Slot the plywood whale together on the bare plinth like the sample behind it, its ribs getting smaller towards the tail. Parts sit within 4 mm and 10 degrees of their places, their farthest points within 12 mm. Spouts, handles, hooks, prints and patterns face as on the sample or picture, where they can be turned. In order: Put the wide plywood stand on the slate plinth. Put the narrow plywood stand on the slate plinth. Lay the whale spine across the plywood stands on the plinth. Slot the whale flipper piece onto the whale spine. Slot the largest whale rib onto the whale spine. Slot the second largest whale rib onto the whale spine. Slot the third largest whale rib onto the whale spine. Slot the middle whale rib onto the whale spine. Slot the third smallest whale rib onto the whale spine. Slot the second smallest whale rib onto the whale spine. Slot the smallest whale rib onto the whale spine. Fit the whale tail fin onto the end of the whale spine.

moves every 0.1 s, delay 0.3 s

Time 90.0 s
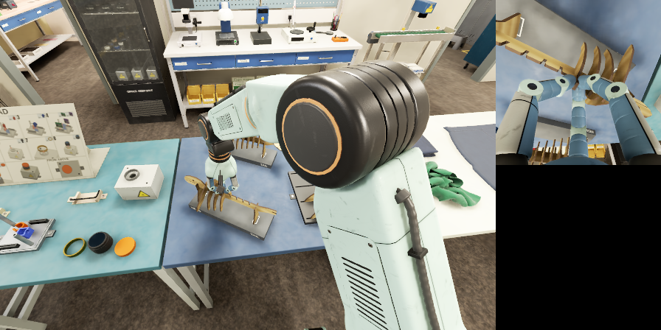C547 R479636352497600500409497542002t500487645i507504646m495504647e523529291

R512481503500501500500t500487501i514508501m483509500
R525479506500502500500t500497501m491505501
R540486509500505500500m498501501
R551495512499509500500t500502500
R556501513499511499500
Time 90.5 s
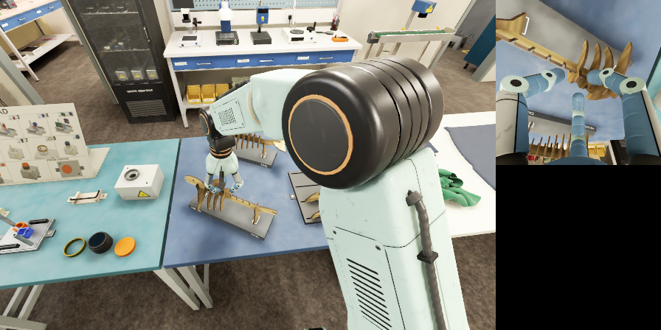C547 R483630353497600500410497543040t500470646i522512646m476514646e527526289

R556504513500511499500
R557504513500512499500
R557504513499512498500
R557505512499512498500
R556505513500512499500
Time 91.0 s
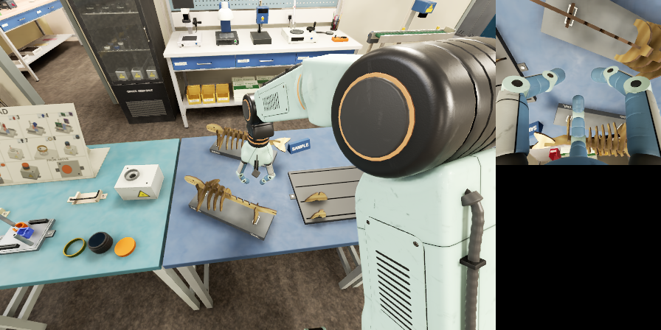C547 R511629360496600500419497559040t500472646i524513647m475514647e539524289

R556504513500512499500
R556504513499512498500
R556504513499512498500
R556505513500512499500
R556505512500511499500
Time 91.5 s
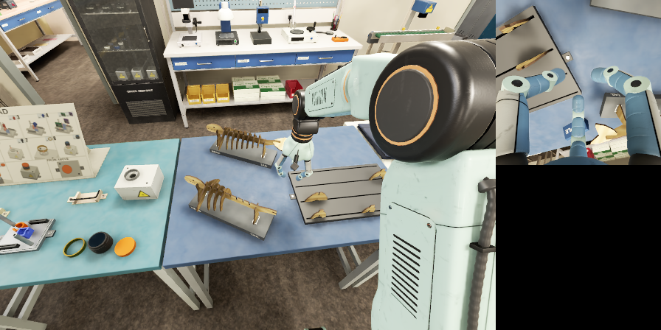C547 R542631367498600499435499576040t500472646i524513647m475514647e549526294

R556504513500511499500
R556504513500512498500
R556504513500512498500
R556505513500512499500
R556505513500512499500
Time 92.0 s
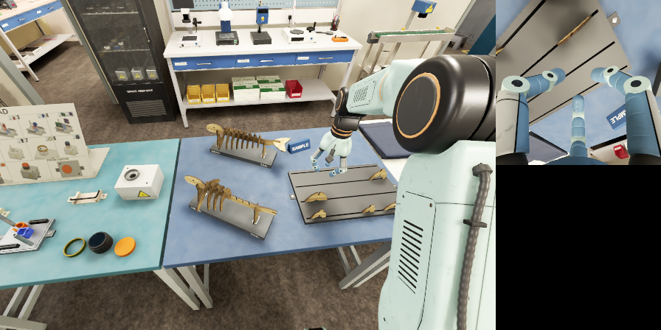C547 R573633375499600498453501588040t500472646i524513647m475514647e561532301

R555505513500511499500
R556505513500512498500
R556505513500511498500
R555506513500509499500
R549508511500507499500
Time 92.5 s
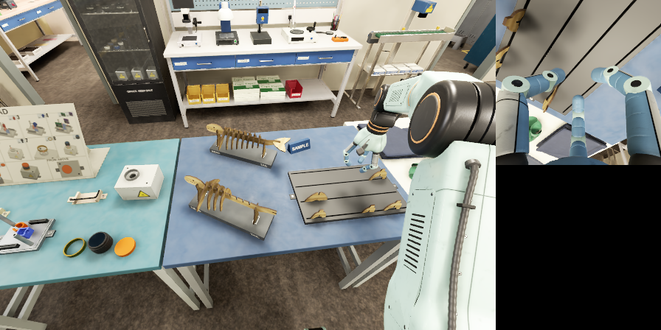C547 R604636382500600497474502597040t500472646i524513647m475514647e577545309

R540511509500504499500
R524512505
R509512502
R501507501
hold
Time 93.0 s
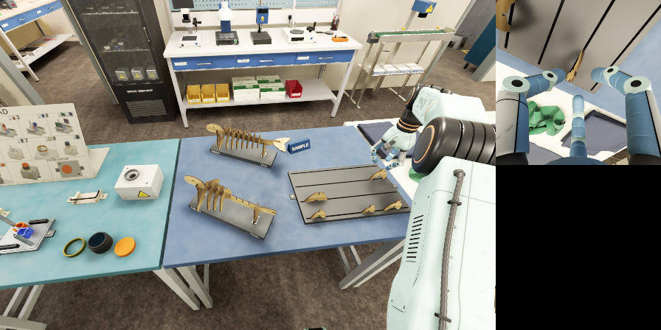C547 R630640388500600496488504599040t500472646i524513647m475514647e590564315

hold
hold
R500502501t500504500i495498500m505497500
R499506502
R499510502t500504500i495498500m505497500
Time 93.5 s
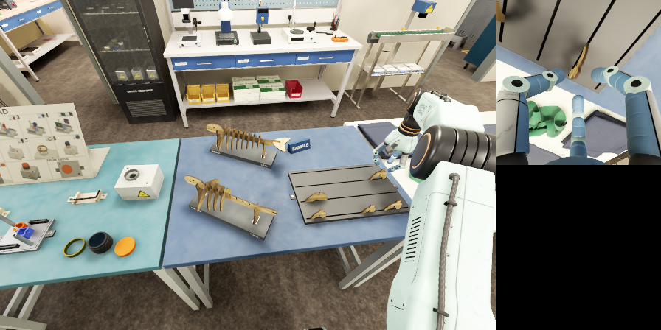C547 R631643389501600497487503599040t500472646i524513647m475514647e590565315

R499512503t500504500i495497500m505497500
R499511503t500504500i495497500m505497500
R500508502t500504501i495497500m505497500
R500504501t500504501i495497500m505497500
Rt500505500i495497500m505497500
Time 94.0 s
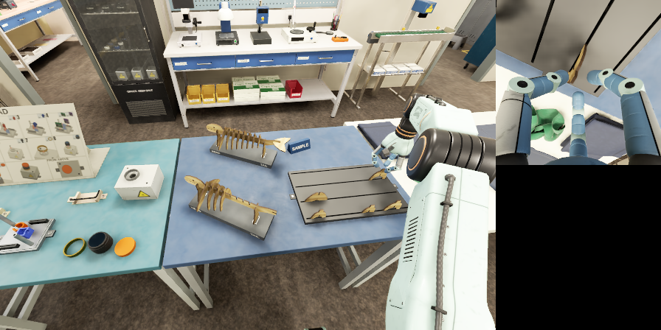C547 R631648390501600497487503599024t500479646i517510647m483510647e591568317

Rt500506500i495497500m505497500
Rt500506500i495497500m506497500
Rt500501499i495497499m506497499
Ri495497499m506497499
Rt500504499i498499499m502499499
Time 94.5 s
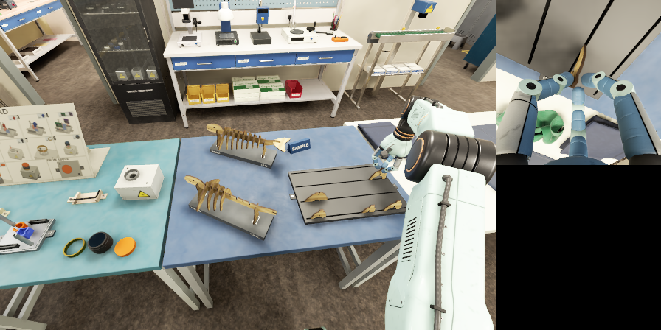C547 R631649390501600497487503599009t500485648i510506647m490506647e591569317

R500500500t500508498i495497497m505497497
Rt500510497i492496495m508496495
Rt500509496
Rm508496495
hold
R500498499
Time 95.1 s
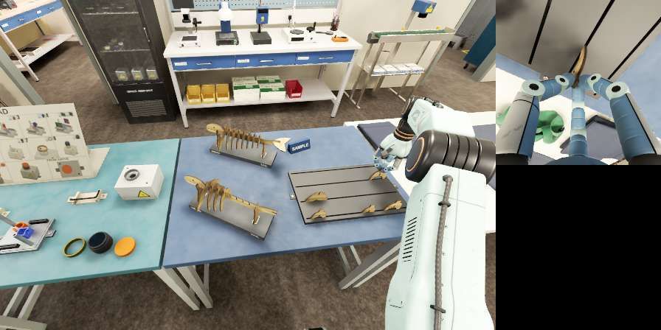C547 R631649390501600497487503599002t500487647i506503646m494503646e591569317

R500495498
R500490498
R500488498
R500489499
R500493499
R500497500
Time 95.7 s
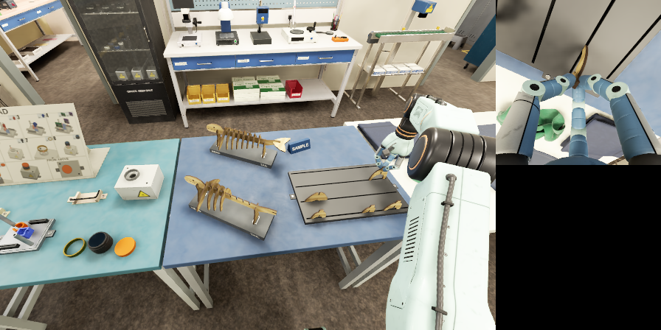C547 R631645389501600497487503599001t500488647i506504646m494504646e590566316

hold
R500500500
hold
R500499500t500509496i491495495m509494495
R499494500t500511495i489493493m511493493
R496489499
R482486495500499500500
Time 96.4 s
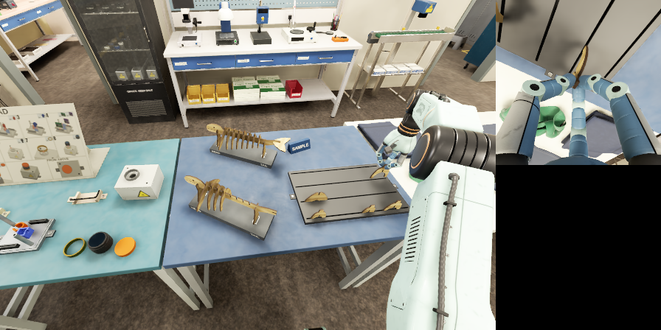C547 R631643389501600497487503599001t500488647i506504646m494504646e590565316

R466485492500498501500i489493493
R454485489500495501500
R447487486500491500500
R445489485500489500500
R444490486499489501500
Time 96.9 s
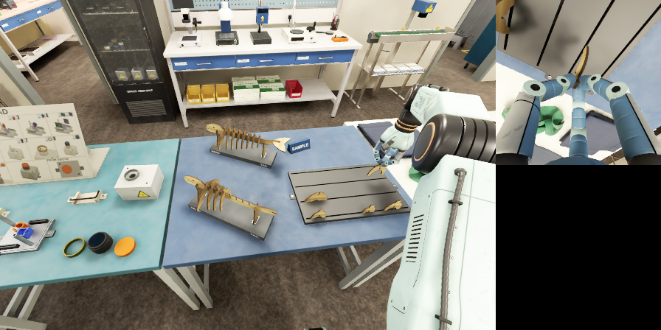C547 R620637386500600497485503599001t500488647i506504646m494504646e582551311

R444490486499488501500
R445490486500488501500
R445489486500488501500
R445489486500488501500
R444490486499488501500
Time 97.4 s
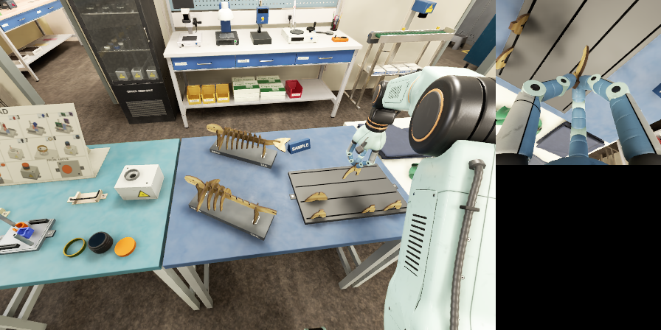C547 R590631378501600498464503593001t500488647i506504646m494504646e565534302

R444490486499489501500
R444490486500489501500
R444490486500488501500
R444490486500488501500
R445490486500488501500
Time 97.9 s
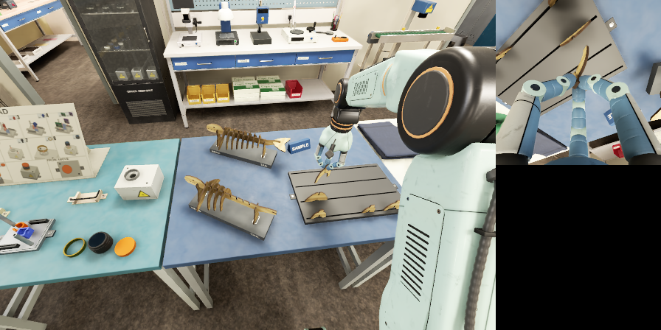C547 R559625370501600498445502583001t500488647i506504646m494504646e553525292

R445490486499488501500
R445490486499488501500
R444490487500488501500
R445490487500489501500
R445491486500489501500
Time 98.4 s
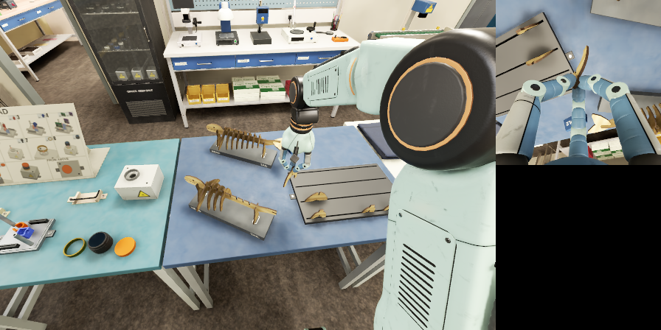C547 R528620361501600498427502568001t500488647i506504646m494504646e543521285

R444492486500488501500
R445498486500489501500
R448507487499490501500
R464521491500493501500
R481532495500496501500
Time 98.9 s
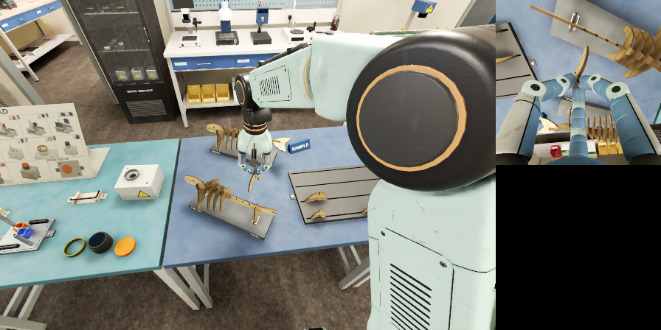C547 R498615353501600499414501550001t500488647i506504646m494504646e533521283

R494528498
R499518500
R501510500
R501504500
R500502500
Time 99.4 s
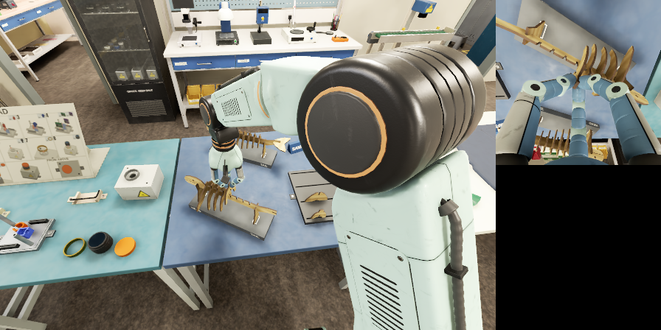C547 R484627350500600498409501542001t500488647i506504646m494504646e527525287

hold
R500500500
hold
hold
R500502500501500499500
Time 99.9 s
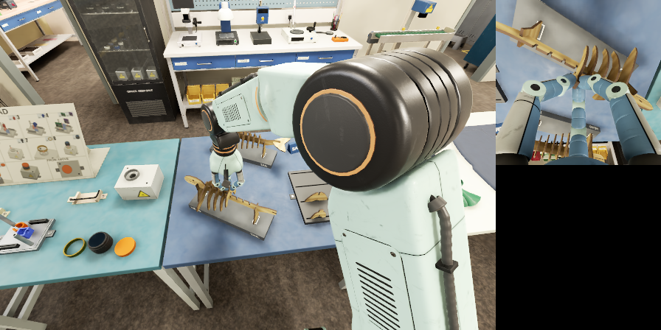C547 R484629350500600498409501542001t500488647i506504646m494504646e526526287

R500504499502500499500
R500505499
R500504500
R500503500500500499500
hold
hold
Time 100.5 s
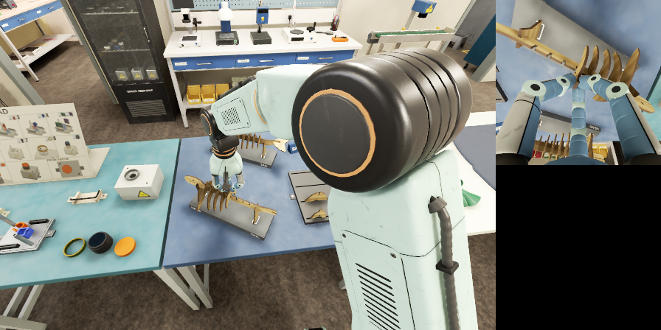C547 R484631350501600500409501542001t500488647i506504646m494504646e526526287

hold
R501503501500501500500t500518490i480488485m520488485
R501505501499501500500t500527482i470482472m530482472
R500507500499501500500t500530479i467481467m533480467
R500508500
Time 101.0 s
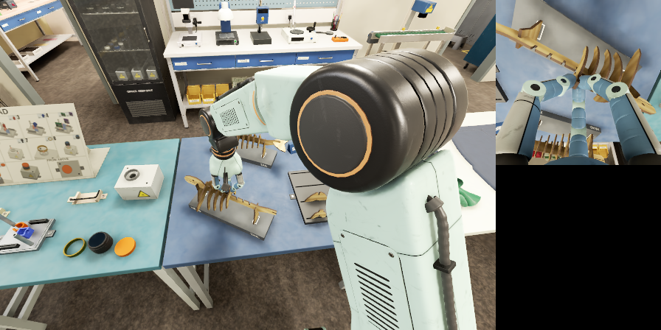C547 R484631350502600500410501543000t500489647i506504646m495504646e526526288

R500509500
R500510500
R500510500
R500511500i470481469
R500509500
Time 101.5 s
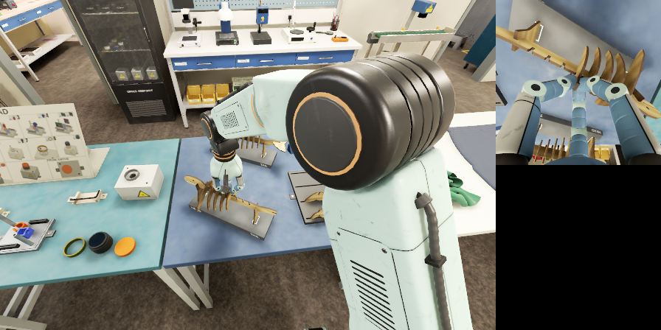C547 R484634350502600500410502543000t500490646i503504644m496504645e525527289

R500507500i469481469
R500506500
hold
Rm532480467
hold
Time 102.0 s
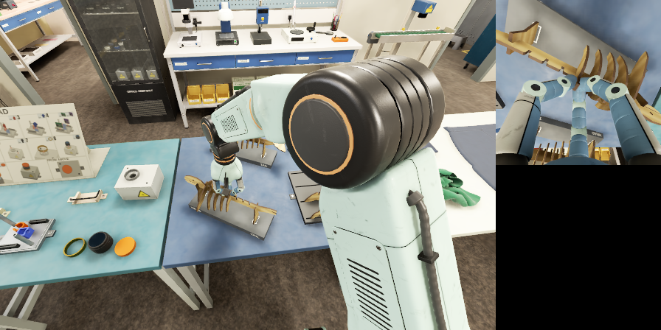C547 R484636350502600500410502543000t500490646i503504644m496504645e524528290

Rt500522486i475484478m526484477
R500503501t500508496i491494494m510494494
R500500501t500499500i501500500m499500500
Rt500497500i502502500m497501500
R500500500t500496500i503502500m496502500
R501494500t500483499i515508501m484508500
R503487500t500482500i517508502m484508501
R513482500500502500500t500490500m486507501
R526480500500503500500
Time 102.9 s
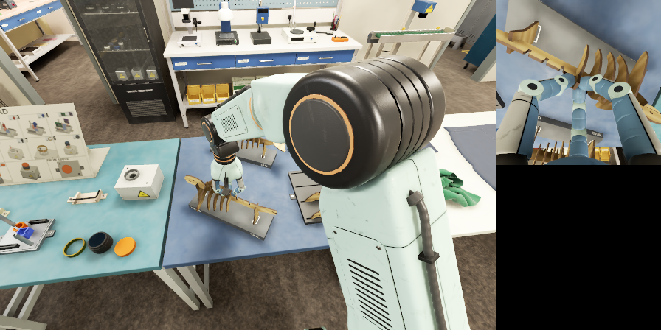C547 R484636350502600499410502543007t500485646i507506645m492506646e525528289

R542487501499506500500t500502500i503502500
R554496501499510500500i502501500
R557502501500512500500
R558504501500512499500
R558505500500512499500
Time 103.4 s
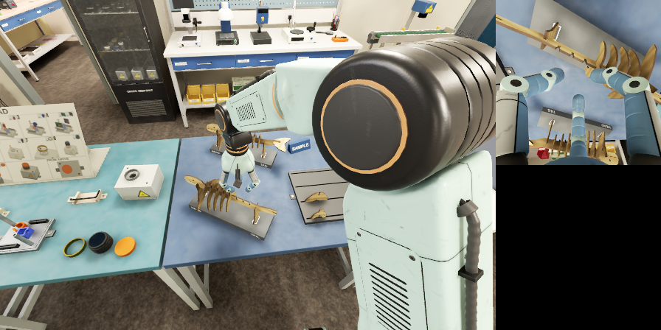C547 R499628350501600499413502550039t500472646i523514647m476514647e534522285

R558505500500513499500
R558504501500513499500
R558505501500513499500
R557506501500512499500
R557505501500512499500
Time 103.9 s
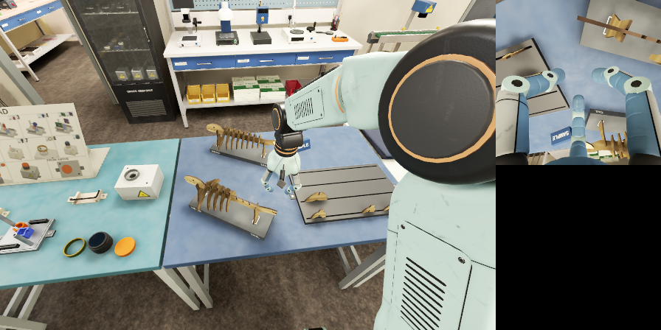C547 R531630351501600499428502569039t500472646i524514647m476514647e545519282

R557505501499513499500
R559505501499513499500
R558505501500513499500
R558505501500513499500
R558506501500512499500
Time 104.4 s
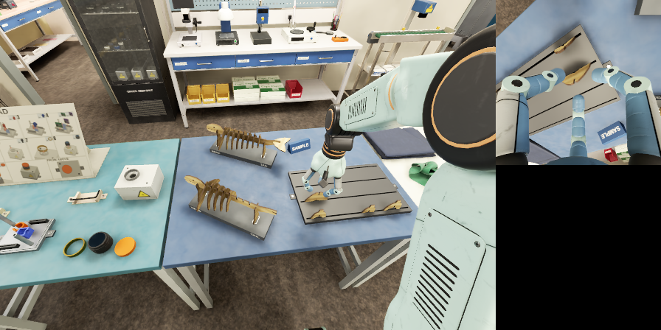C547 R563633352500600497447503584040t500472646i524514647m476514647e555520285

R558505501500512499500
R557505501500513499500
R558506501500513499500
R558506501500512499500
R556506501500510499500
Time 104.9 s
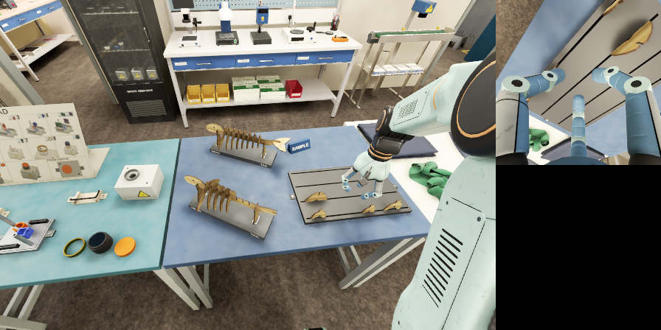C547 R595636352500600497468503595040t500472646i524514647m476514647e568525290

R550509501500507499500
R542512500500504499500
R524513500500502499500
R509512500
R501507500
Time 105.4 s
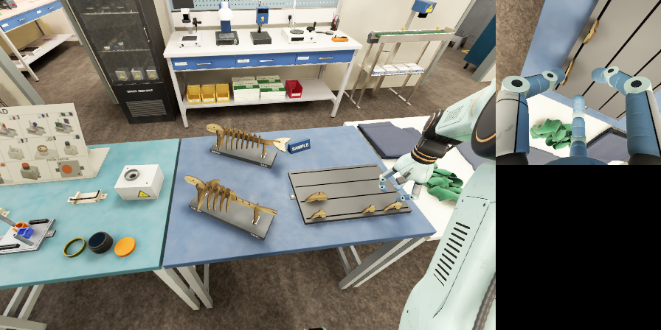C547 R625640353500600496486503599040t500472646i524514647m476514647e583534295

R499502500
hold
hold
R500503501t500504500i495497500m505497500
R500507501
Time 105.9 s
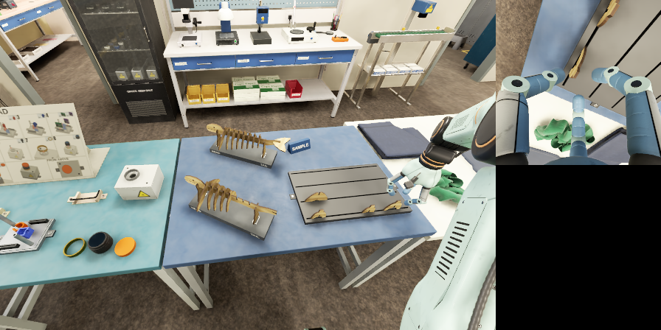C547 R629644353500600496488504599040t500472646i524514647m476514647e585536297

R499511502t500504501i495497500m505497500
R499513502t500504501i495497500m505497500
R500511502t500505500i495497500m505497500
R500507502t500506500i495497500m505497500
R500504501t500506500i495497500m505497500
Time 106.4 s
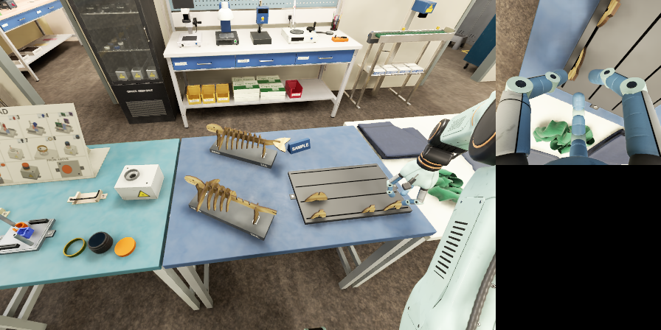C547 R629648354500600497487503599029t500477647i519511647m481511647e586538299

Rt500506500i495497500m505497500
Rt500506500i495497500m505497500
Rt500501499i495497499m505497499
Ri495497499m505497499
Ri495497500m505497500
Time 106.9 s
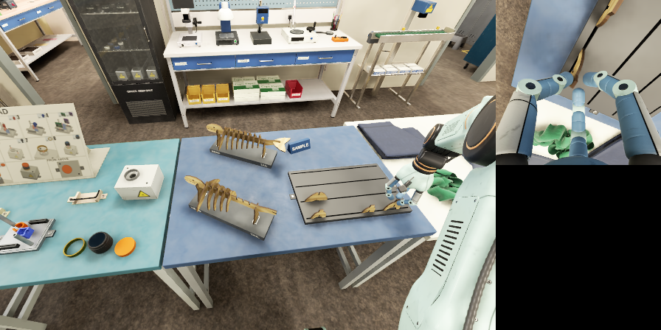C547 R629650355500600496487504599012t500485647i512507647m488507647e587539299

Rm504497500
Rt500502499i498499499m502499499
Rt500506498i494497496m506497496
Rt500508497i492496494m508496494
Rt500507497
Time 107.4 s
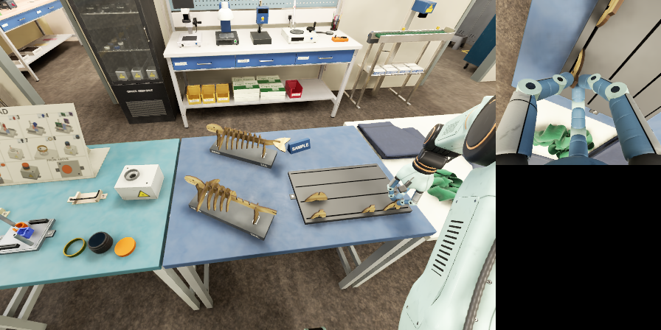C547 R629650355500600497487503599003t500485646i506503647m494503647e587539299

Rt500507497i492496495m508496495
R500498499
R500495498
R500490497
R500488498
R501489499
R500493500
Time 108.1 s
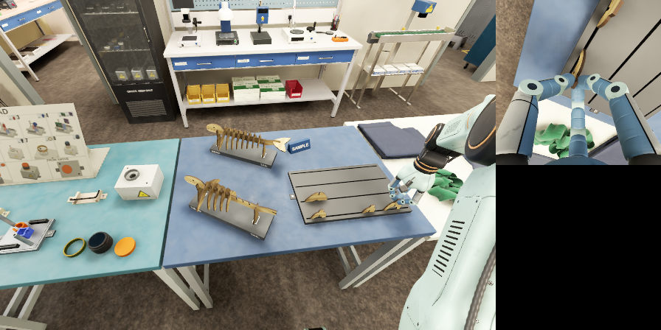C547 R629648354500600497488503599001t500487646i506503646m494503646e586538298

R500497500
hold
hold
R500493500t500509496i489495494m511494494
R498486500i488494493m511494493
R487478500500498500500t500509496m512494493
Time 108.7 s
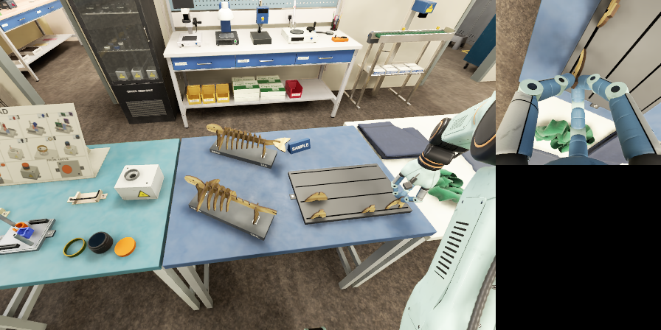C547 R629645353500600497488503599001t500487646i506503646m494503646e585536297

R473474499500496500500
R458476499500494500500
R446483499500491500500
R442488498500488501500
R442489498500487501500
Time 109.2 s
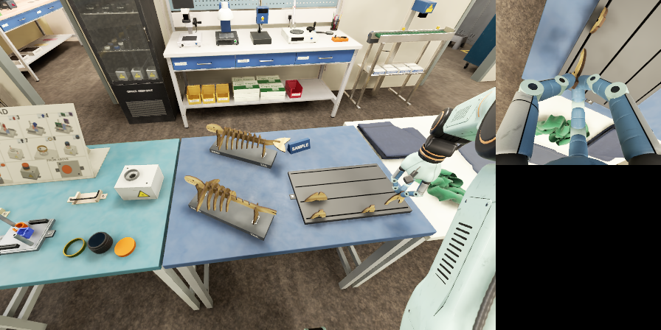C547 R621635353501600497483503599001t500487646i506503646m494503646e577528292

R442490498500487501500
R440490498500487501500
R440490499500487501500
R441490499500487501500
R441490499500487502500
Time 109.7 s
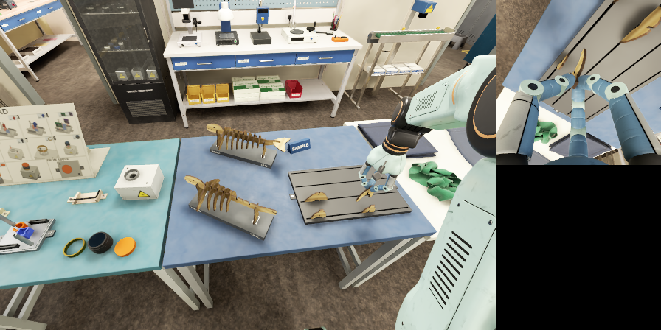C547 R589628352501600498461503592001t500487646i506503646m494503646e561520283

R442491498500488502500
R441491498500488501500
R440490498500487501500
R441490499500487501500
R442491499500487502500
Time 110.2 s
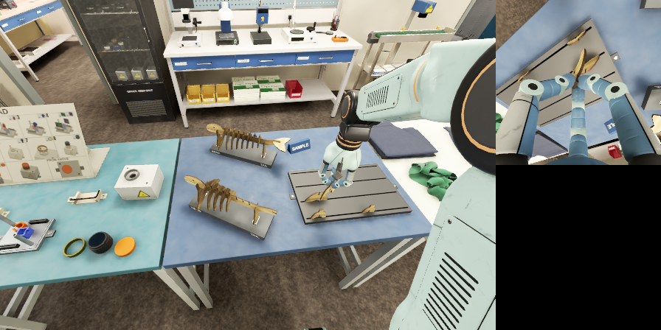C547 R556623350501600499440502580001t500487646i506503646m494503646e551516277

R442491499500487502500
R441491499500488501500
R440491499500488501500
R441492499500487501500
R441497498500487501500
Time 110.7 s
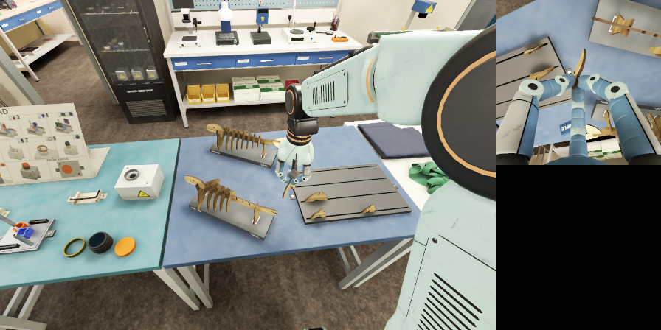C547 R524617349501600499422501563001t500487646i506503646m494503646e543516276

R445505498500489502500
R461521499500493501500
R478533500500496501500
R491530501
R499519500
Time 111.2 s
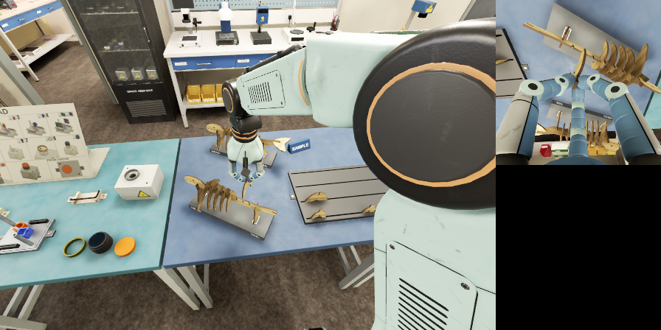C547 R493617347500600499410500545001t500487646i506503646m494503646e532520281

R501510500
R501504500
R500502500
hold
hold
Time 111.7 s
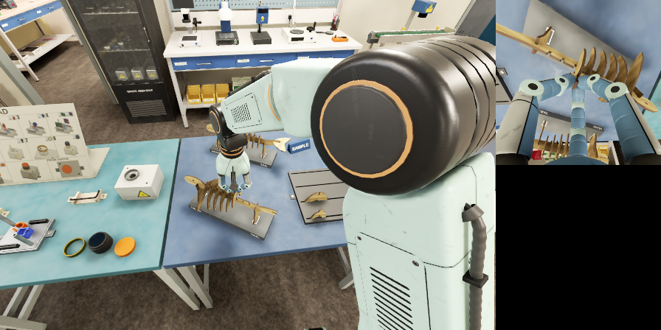C547 R489628347499600499409500542001t500487646i506503646m494503646e529523285

hold
R501502500501499500500
R501504499
R501505499501500500500
R501505500
R500503500
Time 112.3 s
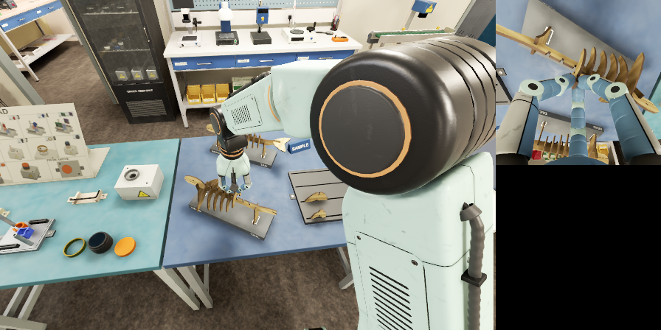C547 R489629347499600500409499542001t500487646i506503646m494503646e530523285

hold
hold
hold
R500503500t500516491i480489485m520489485
R500505500499500501500t500526484i470483472m530483472
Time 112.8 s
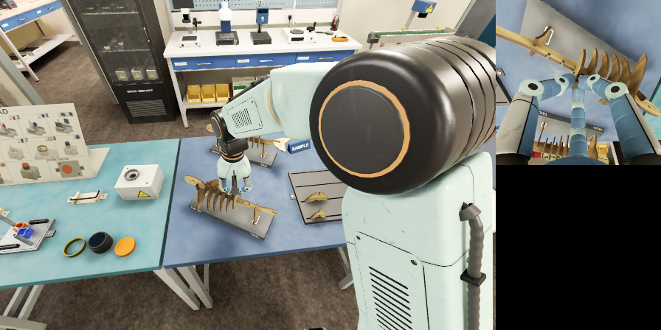C547 R489631347499600501409499542001t500487646i506503646m494503646e529523285

R500506500t500528480i467481466m533481466
R500507500i467481467m533481467
R500509500
R500510500
R500509500t500526482
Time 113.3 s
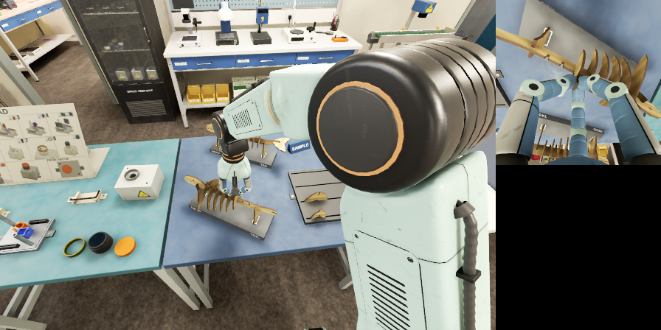C547 R489633347499600500409499542000t500489645i505503645m495503645e529524286

R500510499
R499509500
R499508500
hold
R500504500
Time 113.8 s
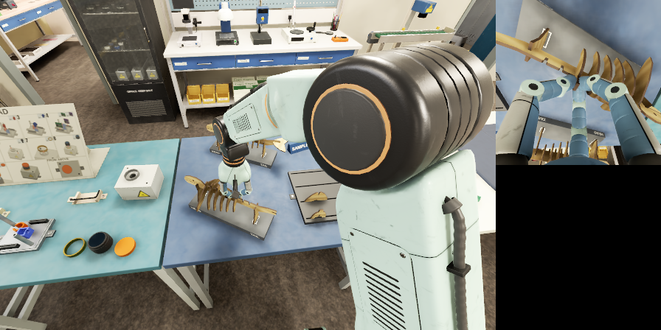C547 R489636347498600500409499542000t500490645i505503645m497503645e528525287

hold
Rm529481469
Rt500520488i474485478m523485479
R499502500t500507497i490494494m509494494
R500500501t500499500i501500500m499500500
Rt500497500i503501500m497501500
R500499500t500496500i505502500m495502500
R501494500t500482500i515509500m483509501
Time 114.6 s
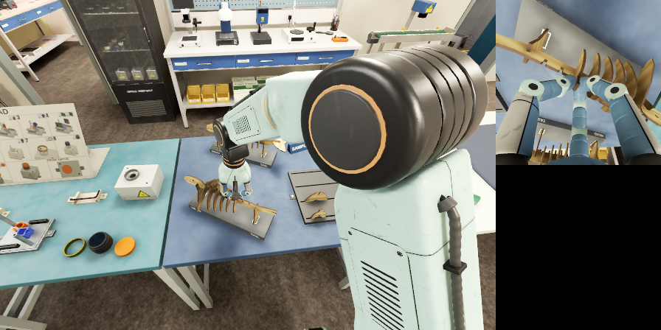C547 R489636347499600500409499542000t500489645i504504645m499504644e528525287

R504487500500501500500t500482500i515509500m483509501
R516480499499506500500t500491501m486507502
R530476498499512500500t500500501m492503501
R546484498499518499500
R556496498499524499500i502500500
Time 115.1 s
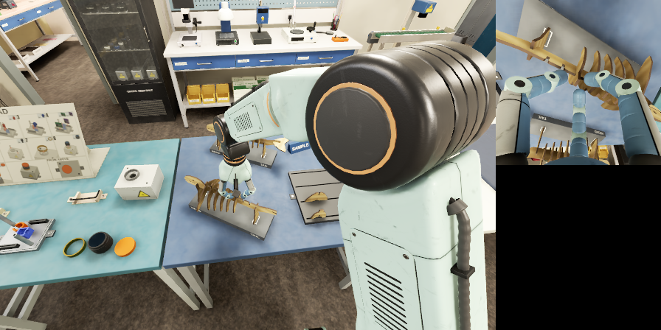C547 R491632347499600500410499544034t500470646i520512646m482512645e531523285

R560506498499526498500
R559511497499526498500
R558514497499526498500
R557516497499526498500
R557518498499526498500
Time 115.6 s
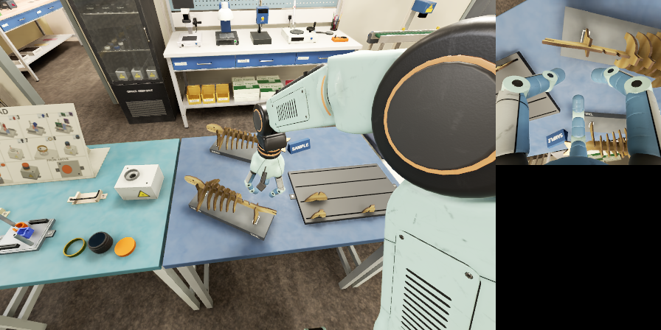C547 R519629346499600498434501576039t500472647i524514646m476514646e542517279

R556520498499525498500
R552521497500521498500
R542519498500514498500
R528517499500507499500
R514513500500502499500
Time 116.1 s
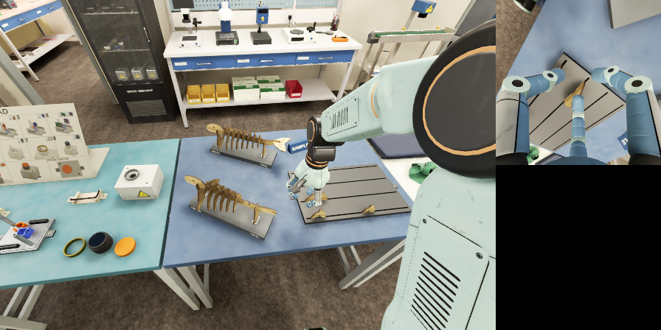C547 R550639345500600497478503597039t500472647i524514646m476514646e551519283

R505507500
R501502500
hold
hold
R500503500t500505500i496498500m504498500
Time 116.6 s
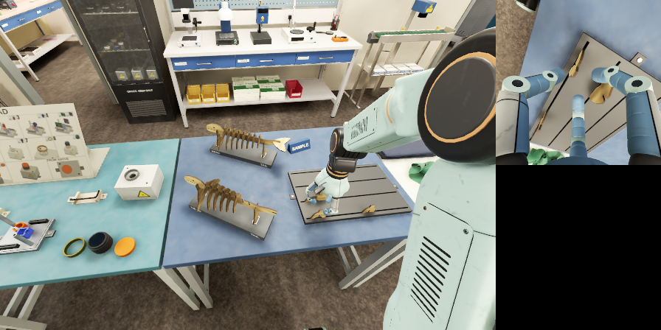C547 R561645345501600496487504599039t500472647i524514646m476514646e554521287

R500507500
R499511500t500505500m504498500
R499513501500501500500t500505500i496498500m504498500
R500511501t500505500i496498500m504498500
R500508501t500505500i496498500m504498500
